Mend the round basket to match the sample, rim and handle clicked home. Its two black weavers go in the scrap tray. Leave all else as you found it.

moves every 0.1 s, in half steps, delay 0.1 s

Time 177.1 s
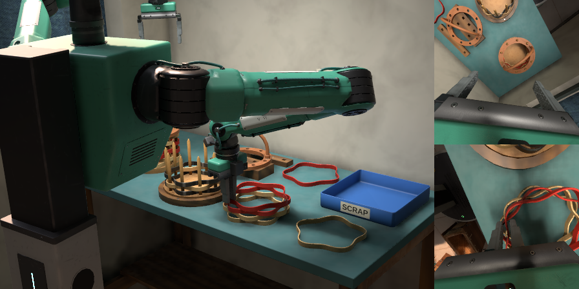C518 R501673641500600500571500570014e573586592 L451581749500600500400500500110e363537721

L506544396
R499496498 L506546396500500500460
R500472500 L505546398498500501460
R498444505502496499500 L507546397498500501460e514500503
R496426526502490499500 L507544397500500500460e520494500
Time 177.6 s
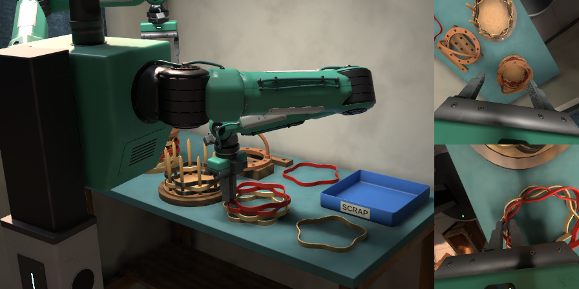C518 R501671641500600500571500570014e573585592 L453593723500600500400500500074e360538721

R494422548500484500500 L506544396500500500469e527494502
R492428568498484501500 L504546396
R488440581500484500486 L506546400
R488450590500484500500 L508548399
R489458593500484500500 L513550401
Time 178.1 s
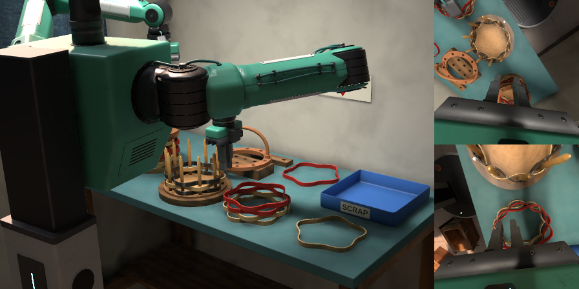C518 R499651658500600500561500580000e568572603 L456607693500600501400500500025e371536721

R490470595500482500500 L521556409e579500502
R489480598502482499500 L531564418e591506499
R488490600502484499500 L543574432e601520499
R489496598502486499500 L555578449e603534498
R490502586500486500500 L562582468e597544499
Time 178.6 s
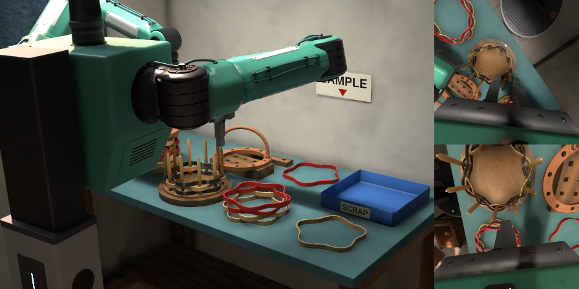C518 R496645682500600500549500587000e560571617 L463623673500600501400500500025e391538721

R492508568500488500500 L565582479e589552495
R494514544502492499500 L558572484e575548493
R497518519 L547554489499500498500e553540493
R498518505 L526530494
R499518498 L507510497
